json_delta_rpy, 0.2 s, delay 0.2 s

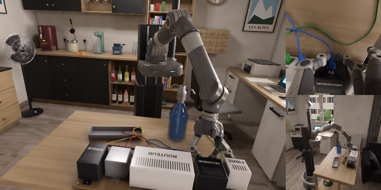R 743 33 849, 13 -3 -99, 26 97 0, 15, tips 0 -20 175, 30 108 170, 0 18 177, -30 110 168. Base. Camera 1277 -368 1354, -91 21 -36, 21 98 4

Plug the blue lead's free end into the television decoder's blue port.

{"arm": {"grip": 0.08, "middle": {"middle_x": 0.0, "middle_y": -3.4, "middle_z": -0.2}}}
